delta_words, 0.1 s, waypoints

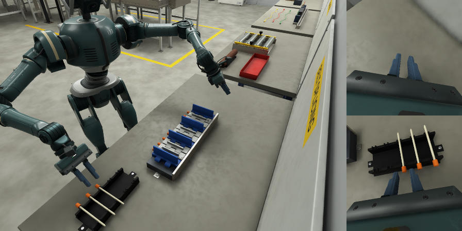R -282 649 443, 56 75 -34, -52 0 -86, 27. L 278 559 905, 61 79 -3, -4 -1 -100, 18. Base. Camera 707, 1 62 78, 100 -1 0

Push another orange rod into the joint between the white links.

R right 6 down 19 near 4 tipaway 0 L right 0 cw 1 B500500500
